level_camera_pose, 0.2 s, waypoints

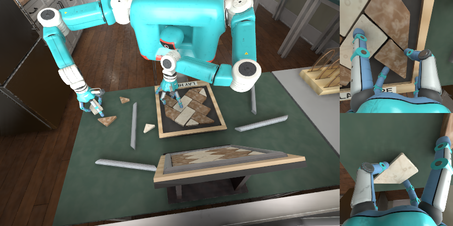R -432 613 507, 0 100 0, -72 0 -70, 48, tips 0 -30 123, 91 0 112, 0 31 123, -91 0 113. L -37 595 522, -11 98 -14, -60 -18 -78, 50, tips 0 30 124, 82 0 120, 0 -33 123, -80 0 120. Base. Camera 629, -4 81 59, 100 5 0
R392653377500600500428500430048t500500500i500500500m500500500r500500500 L491649381489598486440482422050t500500500i500500500m500500500r500500500 B500500500

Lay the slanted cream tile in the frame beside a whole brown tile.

R392653377500600500428500430033t500506498i494500504m500492497r505500504 L491649381489598486440482422056t500504500i503500498m500498500r498500499
